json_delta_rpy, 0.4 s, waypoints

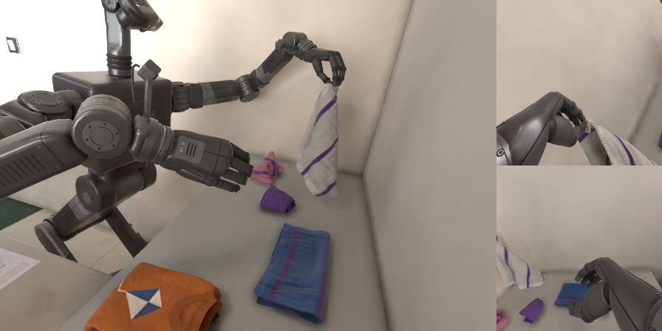R 487 -153 1101, -2 82 -57, 99 9 8, 40, tips 15 19 124, 21 74 126, 4 74 126, -13 74 122, -28 76 109. L 561 336 1228, 49 -21 -84, -77 35 -54, 1, tips 15 -43 122, 21 -59 125, 4 -59 126, -13 -53 122, -27 -54 109. Base. Camera 715 -563 1304, -38 83 -40, 89 45 9

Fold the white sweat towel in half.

{"right": {"position": {"x": 0.1, "y": -0.7, "z": 0.2}, "thumb": {"thumb_x": -0.5, "thumb_y": 0.6, "thumb_z": 0.0}, "index": {"index_x": -0.1, "index_y": -1.3, "index_z": -0.1}, "middle": {"middle_x": 0.1, "middle_y": -0.8, "middle_z": -0.1}, "ring": {"ring_x": 0.0, "ring_y": 0.1, "ring_z": 0.0}, "little": {"little_x": 0.1, "little_y": -0.6, "little_z": 0.0}}, "left": {"position": {"x": -8.3, "y": -11.7, "z": 27.7}, "rotation": {"roll": -1.2, "pitch": -2.3, "yaw": 2.9}, "grip": 0.00, "thumb": {"thumb_x": 2.5, "thumb_y": -15.6, "thumb_z": -6.8}, "index": {"index_x": -0.8, "index_y": 11.5, "index_z": -4.3}, "middle": {"middle_x": 0.5, "middle_y": 8.2, "middle_z": -3.6}, "ring": {"ring_x": 0.0, "ring_y": -0.9, "ring_z": 0.0}, "little": {"little_x": 0.0, "little_y": 0.1, "little_z": 0.0}}, "base": {"forward": -0.6, "left": 0.0, "turn_left": 0.0}}
